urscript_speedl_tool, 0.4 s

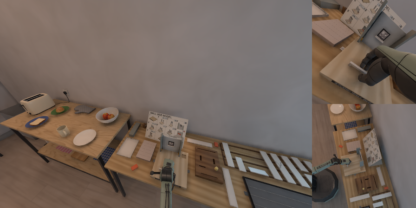R 80 905 409, 1 100 4, 28 -4 96, 24, tips 19 35 149, 31 77 150, 8 78 150, -14 48 77. Base. Head 31 33. Camera 957, 0 55 84, 100 0 0

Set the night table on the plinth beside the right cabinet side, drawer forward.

speedl(in_tool([-0.030, 0.004, -0.072, 0.00, 0.00, 0.06]), a=5)
rq_move(201)
set_thumb([0.000, 0.000, 0.000])
set_index([0.000, 0.000, 0.000])
set_middle([0.000, 0.000, 0.000])
set_ring([0.000, -0.001, 0.003])
set_base([0.000, 0.000, 0.000])
set_head([0.00, 0.00])
